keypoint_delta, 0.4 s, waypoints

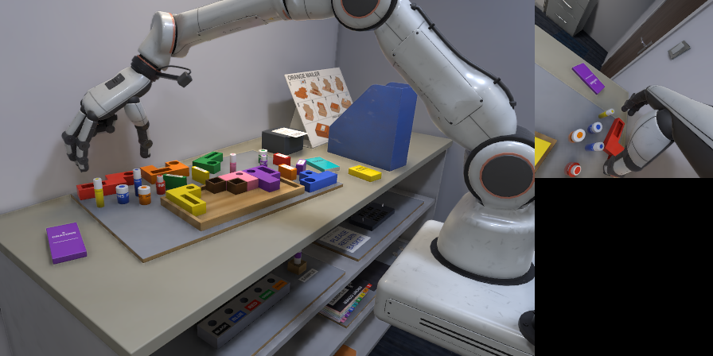R -333 295 868, -12 97 19, -82 1 -57, 116, tips 21 -2 177, 34 135 178, 9 136 178, -14 57 93, -31 56 84. Base. Camera 1158, 1 36 93, 100 -3 0

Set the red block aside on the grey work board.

R462552506494496512490496520t500500500i500500500m500500500r500500500l500500500 B500500500
